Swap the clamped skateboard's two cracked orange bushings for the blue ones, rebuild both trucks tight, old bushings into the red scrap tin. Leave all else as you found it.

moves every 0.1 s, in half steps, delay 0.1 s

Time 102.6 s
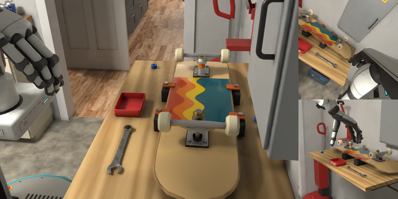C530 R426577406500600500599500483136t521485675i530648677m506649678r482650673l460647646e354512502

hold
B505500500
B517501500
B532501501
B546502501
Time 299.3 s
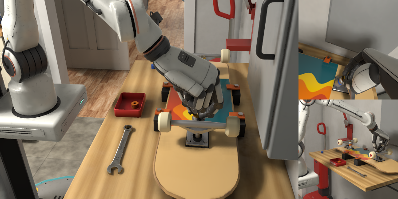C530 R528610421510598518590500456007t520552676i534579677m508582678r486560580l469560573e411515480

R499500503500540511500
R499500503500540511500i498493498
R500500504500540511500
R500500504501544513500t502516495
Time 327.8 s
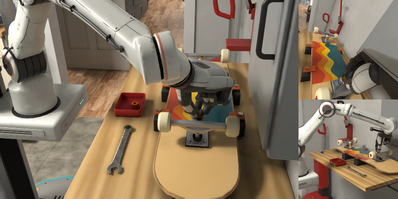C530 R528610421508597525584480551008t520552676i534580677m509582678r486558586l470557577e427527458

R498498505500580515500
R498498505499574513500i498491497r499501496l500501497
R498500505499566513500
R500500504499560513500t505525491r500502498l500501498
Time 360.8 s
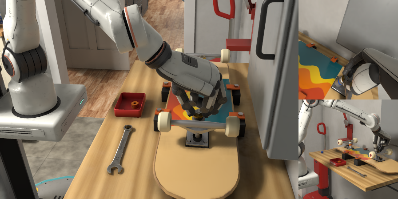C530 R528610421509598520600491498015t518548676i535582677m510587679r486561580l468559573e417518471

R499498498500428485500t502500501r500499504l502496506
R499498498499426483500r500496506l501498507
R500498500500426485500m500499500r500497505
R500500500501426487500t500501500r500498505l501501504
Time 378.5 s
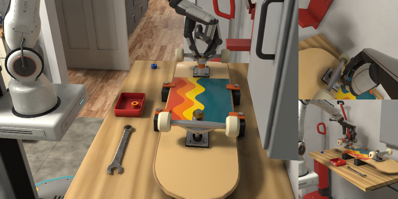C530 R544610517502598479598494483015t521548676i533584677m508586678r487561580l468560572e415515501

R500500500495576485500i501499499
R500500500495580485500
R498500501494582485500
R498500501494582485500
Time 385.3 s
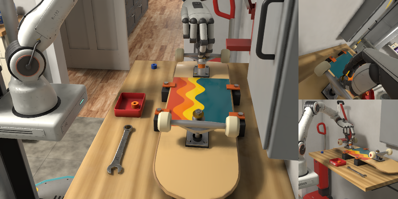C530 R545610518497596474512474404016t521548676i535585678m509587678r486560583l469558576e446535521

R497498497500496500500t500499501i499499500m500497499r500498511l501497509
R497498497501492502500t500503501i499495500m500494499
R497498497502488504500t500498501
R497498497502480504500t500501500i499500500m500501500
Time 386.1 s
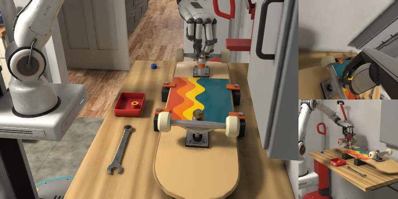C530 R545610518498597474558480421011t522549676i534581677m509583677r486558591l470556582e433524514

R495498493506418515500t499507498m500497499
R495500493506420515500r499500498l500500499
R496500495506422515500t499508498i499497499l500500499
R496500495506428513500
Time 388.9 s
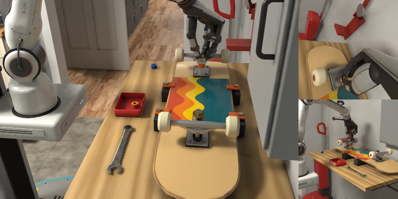C530 R544610517501598483588507547017t521547676i534584678m509587678r486559583l469559575e419516497

R496498502498542490500i500502500r500500501l500499501
R496498500498540490500r500498504l500499502
R497498499496542491500r500497505l500499502
R498498501496544491500r500497505l500499502
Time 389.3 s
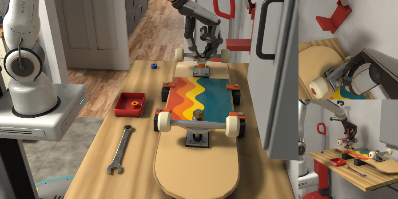C530 R544610517502598481599501517019t521547676i534586678m509587678r486558585l469558576e415515498

R498500501495548489500t500499500r500499504l500499502
R497500499495550489500r500500503l500500502
R497498499495556489500r500500503l501500502
R499498498494568487500l501500502
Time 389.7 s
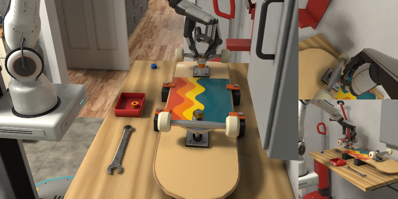C530 R544610518502598479598494481020t521546676i534587678m509587678r486556591l469557579e415515501

R500500500494576485500r500501502l500500502
R499500503493580483500r500501502l500500502
R498500501494580485500l500500502
R500500500494582485500l500500502
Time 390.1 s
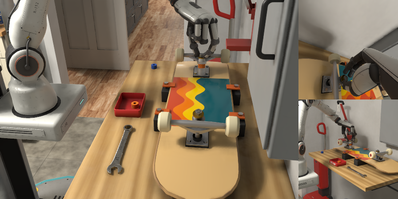C530 R544610518502597476571482431020t521546676i534587678m509587678r486557593l469557582e425519509

R500502500494580487500l500499502
R498502501496580486500l501499501
R496502500498562490500l501499501
R496502500498530496500
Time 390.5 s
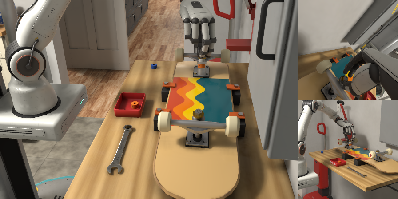C530 R545609518499597475519475405020t521546676i534587678m509587678r486557594l470556584e442531519

Rt500500501
hold
R497500499499500503500t500499501
hold
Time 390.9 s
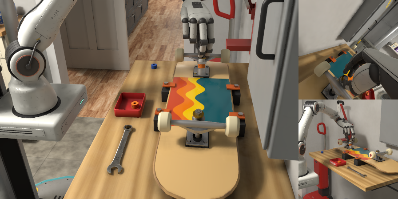C530 R545610518498597474512474404018t521547677i534587678m509587678r486557594l470556584e446535521

Rt500498500
R497500497501498502500t500505500i500496500m500495500
R497500497501494502500
R497498497501490502500i500496500m500495500
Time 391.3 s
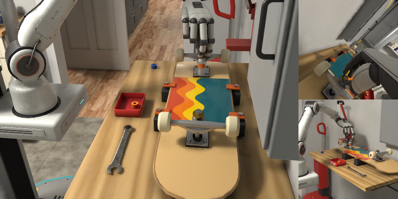C530 R545610518497596474514475404013t521549677i534584678m509584678r486557594l470556584e446535521

R497498497501486502500t500501499m500499499
R497500497501468506500t501513496i499496499m500494497r500500498l500500499
R496500495502444510500t502524492i498491497m499489495r500500496l501500496
R496498495504426514500t503530488i497489495m499486493r500500496
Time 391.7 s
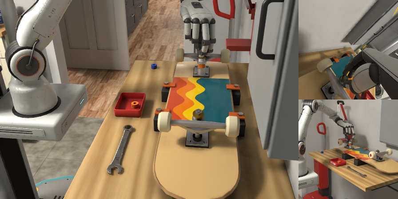C530 R545610518498597474538477410009t522551676i534580677m509583678r486557592l470556582e439529518

R495498493505420515500t502529489r500500496l501501496
R497500493505420515500t502527490i498491497m500486494r500500496l501501496
R497500493505418515500t501527490i498490497r500500496
R497500493504420514500m500485493r500501496l500501497
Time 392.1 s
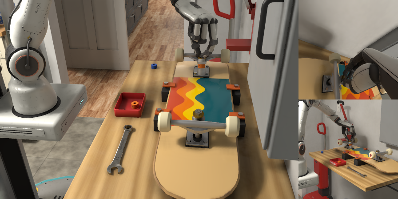C530 R544610518500597476584487447007t523553676i533580677m509583678r487557586l470557577e423518508

R499500492506424513500t500526490m499486493r499501496l500501497
R499500492506432513500t499523492i498491497m499487494r499501496l500501497
R499500494505442511500t499522492m500488494r499501497l500501497
R499500494506452508500t499521493i498491497r500502498
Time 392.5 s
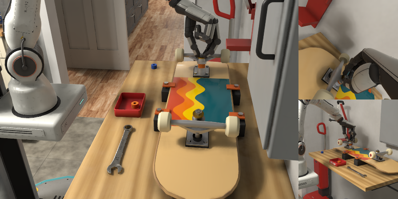C530 R544610518501597478600497495007t523553676i533581677m508582678r486558582l470558574e415515501

R500500496506454508500t498520493i498492497m500489495r500502498l500501499
R500500496504456509500t498519493m500489495l500501499
R500500496504458509500i499493497r499502499
R500500496506458508500t499518494r499502499
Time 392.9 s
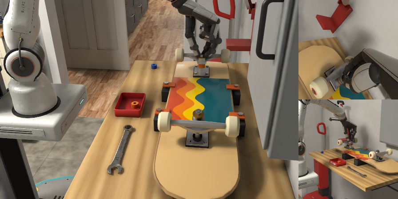C530 R544610518502598479597503524007t522553676i533581677m508583678r486559580l469560572e415515499

R500500496506458508500
R500500496504456509500
R501500497504454509500
R501500497505450511500
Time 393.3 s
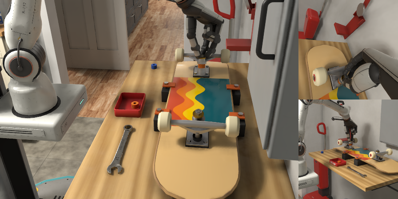C530 R544610517502598481584509554007t522553676i534581677m508583678r485561580l469560572e418516497

R501498497506464508500
R500498500504484505500
hold
hold
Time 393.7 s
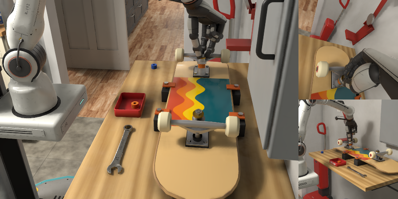C530 R544610517501599483570511570007t522553676i534580677m508582678r485561580l469560572e424517496

R500498500502504499500t499513496i499496499m500492497
R498498501499508498500t500504499i500499500m500498499
R498498501499512498500t500499500i500501500m500501500
R498498501501518497500t500499500i500501500m500502500
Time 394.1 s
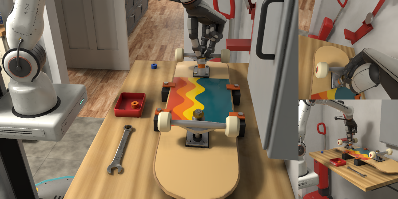C530 R544610517501598483573511567009t522552677i534581677m508583678r485561580l469560572e423517496

R499498498499530494500t501498500i500502500m500502500
R497500499497540493500t501498500i500503500m500503500
R496500500498542490500t501497500i500503500m500503500
R497500499498542490500i500503500
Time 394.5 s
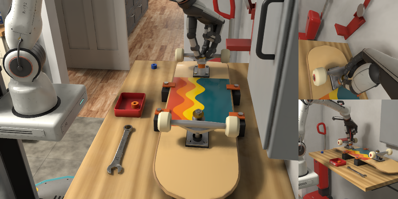C530 R544610517501598482588508547015t522549677i534584677m509586678r485561580l469560572e419516497

R497498499498542490500i500501500
R498498501496542491500i500499500r501500500l499500500
R496498502496540491500i500498500
R498498501496544491500
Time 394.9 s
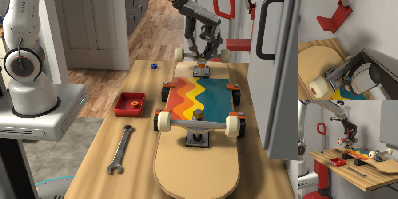C530 R544610518502598481599501514017t522547677i534585677m509587678r486561580l468560572e414515499

R497498499495548489500t500499500i499500500r500498503l501498503
R497498499495550489500t499499500i499502501r500497509l500499505
R497498499494556487500r499499507l501498505
R500498500494568485500r499499504
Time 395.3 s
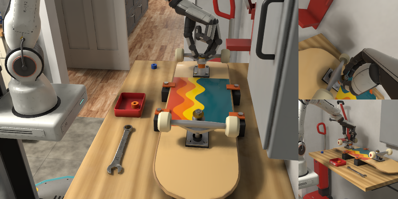C530 R544610518502598479598494482019t522546677i534586678m509587678r486558586l468558576e415515501

R501498502494576485500r500500503l502497505
R500498500495578485500r500498504l502499505
R500500500495580485500i500501500r500500503l501499505
R500500500494580485500r500500503
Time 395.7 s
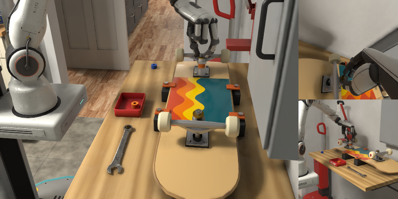C530 R544610518502597477572483432019t521546677i533586678m509587678r486557591l470556582e425519509

R498500501494578487500
R498500501494580487500
R498502501496560491500
R498504501498530496500r500500501l501500501
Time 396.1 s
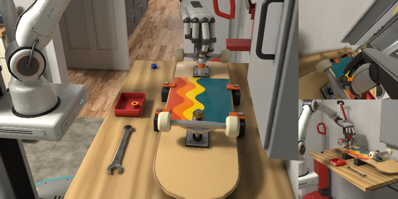C530 R545610518499597474518475405019t521547676i534587678m509587678r486557593l470555584e444533520

hold
hold
Rt501498501
R497500499501498502500t500504501i500494500m500494500
R497500497501494502500t500504500
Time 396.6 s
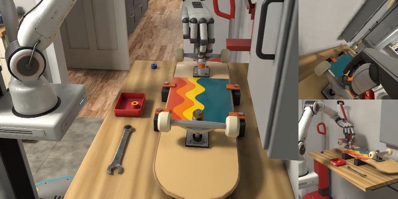C530 R545610518497597474514475404018t521548677i534587678m509587678r486557594l470555585e446535521

R497498497499490503500t500505500i500494500m500494500
R497498497499486503500t501508498i499497499m500496498r500500499l500500499
R497500497501468506500t500510497i499497498m500496497r500500497l500501497
R496500495503444512500t500512497i499495499m500494497r500500496l500500496
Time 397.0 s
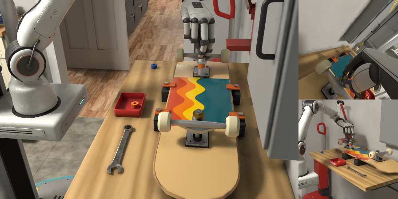C530 R545610518497596474524475406011t522550677i533581678m509583679r486557593l470555584e442531519

R495500493505428515500t500512497i500496499m500493497r500500496l501501496
R495500493505422515500t500513496i500495499m500492497r500500496l501501496
R495500493504420514500t500515496r500500496
R495500493504422514500t500515495r500501496l500501497
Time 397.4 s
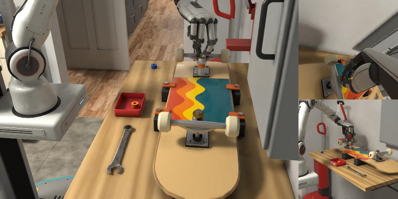C530 R545610518499597475571483432009t522551677i534579678m509582678r486557587l470557579e426520510

R495500493506424515500r500501496l500501497
R497502493506428513500t499512496m500493497r500501496l500501497
R497502493506432513500t498510498i499497499m500494498r499501496l500501497
R498502494505442511500t498509498
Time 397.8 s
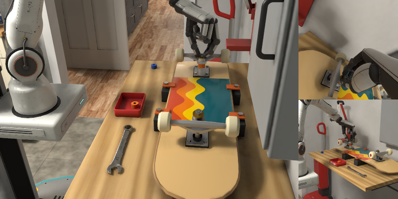C530 R544610518501597477598494480008t523552677i534580678m509583679r486558583l470558575e416515502

R498502494504452509500i499497499r499502498l500501498
R499502494503456507500t499507498i499498499m500495498
R499502494505458507500t498505498i499499499r500501500l501500501
R499502494506458508500t498504499m500496498r500500503l501499503
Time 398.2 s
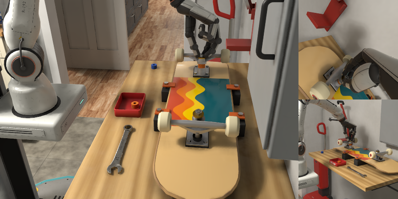C530 R544610518502598479599502516009t522551677i534580678m509583679r486560580l469559573e415515499

R499502494504460509500i500499500r500499504l501498504
R500502496504458509500t498507498i500497499m500494497r500499503
R500502496504456509500t499508497r500500499l501500500
R500500496504454509500r500501497l500501498
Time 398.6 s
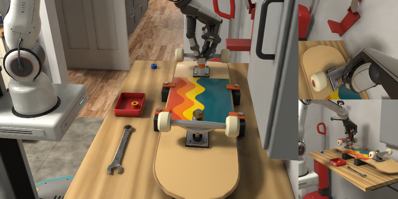C530 R544610518501598481591507542009t522551677i534581678m509583679r486559584l469557576e417515498

R500500496504452509500
R500500496505462507500t499511497i499496499m499492497r500501498l500501498
R499500498504482505500t499514496i498495499m499491496r500501498
Rt499515496m499491496
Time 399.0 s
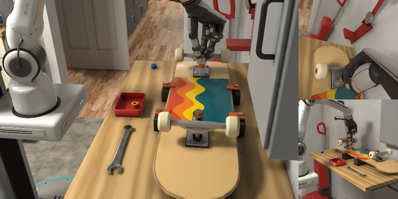C530 R544610517501599483571511569008t523551677i534580678m509582679r486560581l469559574e424517496

Ri499495498l501500499
R499500498500500500500t499513496m500492496r499501499
R499500498500502500500t499506498i500498499m500496498r500500499l500501500
R499498498499506498500t500499500i499500500m500499500r500500501l500500501
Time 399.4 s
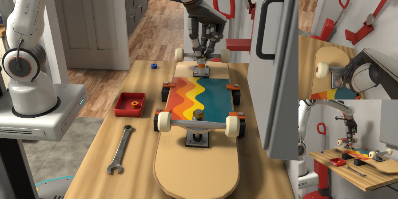C530 R544610517501599483571511570008t522552677i534580678m509583679r486561580l469559573e424517496

R499498498499510498500i499501500m500501500
R499498498498514496500t500498500i499502500m500502500
R497498499499522494500t500498500i500502500m500503500r500500499
R497500497499534492500t500498500i500503500m500503500r500500499
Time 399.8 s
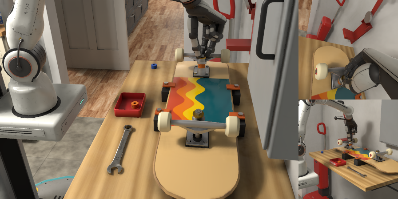C530 R544610517501598483576511564012t522549677i533582678m509583679r486560581l469559574e422517496

R497500497499542492500t500496500i500505500m500504500r500498503l500499502
R497500499498544490500t500496500i500505500m500502500r500496505l501496505
R496498502498542490500t499496499i500503500m500501499r500498509l501497505
R496498502496542491500t499500500i501500500l501500503
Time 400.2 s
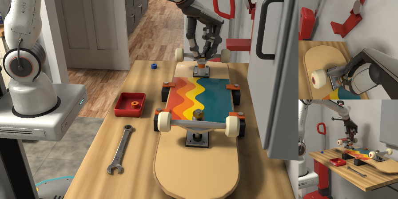C530 R544610517501598482593505537021t522545677i533588678m509588679r486557585l469556577e416515498

R498496501496542491500i500499500r500499504l501500502
R498496501496542491500r500500503l501500502
R497498499496546491500t500501500r500500503l500500502
R497500499495548489500l500500503
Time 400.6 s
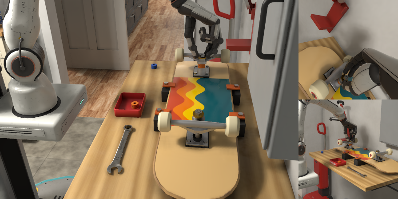C530 R544610518502598481600500510021t521545677i534587678m509588678r486556591l470556580e414515499

R498498501495552489500r500500502
R498498501494562487500l500500503
R500498500495572485500l501500502
R500498500495578483500
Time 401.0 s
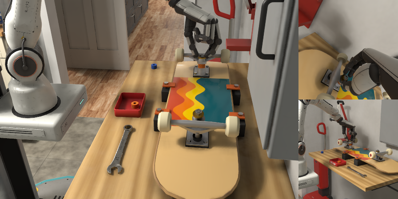C530 R544610518502598478592490463020t521546677i533587678m509588678r486557594l469556584e420517505

R498498501494578485500
R499500503494580485500
R500502500494580487500
R500502500494582487500
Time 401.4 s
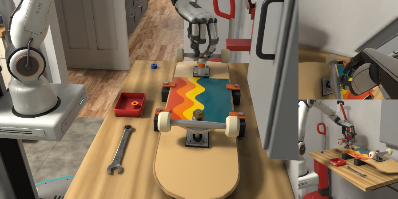C530 R545609518501597476555479419020t521546677i533587678m509588678r486557594l470556585e435525515

R498502501496578486500
R496502502497550493500
hold
hold
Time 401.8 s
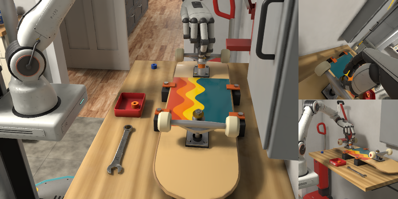C530 R545610518498597474513474404019t521547677i533587678m509588678r486557594l470556585e445534521

hold
Rt501498500
hold
Rt500504500i500495500m500495500
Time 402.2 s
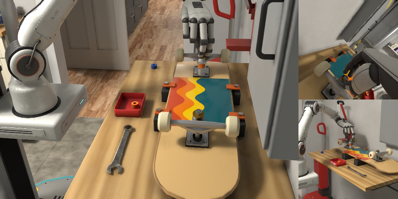C530 R545610518497596474513474404019t521547676i533587678m509588678r486557594l470556585e446535521

R497500499500496500500t500503500
R497498497501490502500t500504500i500495500m500495500
R497496497502486504500t500501500i500499500m500499500
R497498497502472506500t500505499i500498499m500498499r500500498l500500499
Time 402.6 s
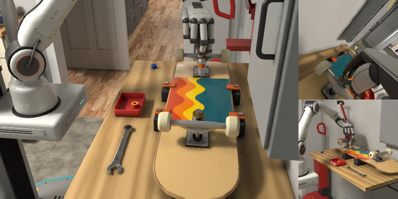C530 R545610518497596474518475405012t521549677i534583678m509583678r486557594l470556585e444533520

R496498495502446510500t500508498i499496499m500497499r500501497l500500497
R496498495504426514500t500507498i500497499r500500496
R496498495505420515500t500508498r499501497l500501497
R496498495505420515500t500509497i500498499m500496498r499501497
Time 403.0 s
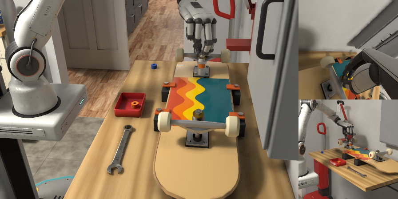C530 R545610518499597474557480420010t522550677i534581678m509582678r486557590l470556582e431523513

R495500493504420514500t500510497i499497499l500501498
R497498493506420513500t500511497m500495498r500501498
R498498494506424515500i499496499m500495498r500500498l501500498
R498500494506430513500t499512497
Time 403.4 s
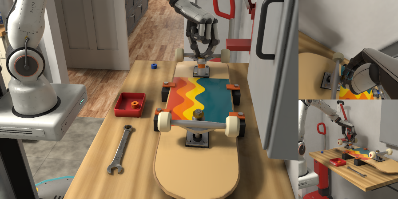C530 R544610518501597477594491466009t522551676i534581678m509582678r486558588l469557579e418516504

R498500494504442509500t499513496i499495498m500493497r500500498
R498500494506452508500
R498500496506456508500t500514495i499494498m500492496r500501498l500501498
R498500496504456509500t500515495i498493498r500501498
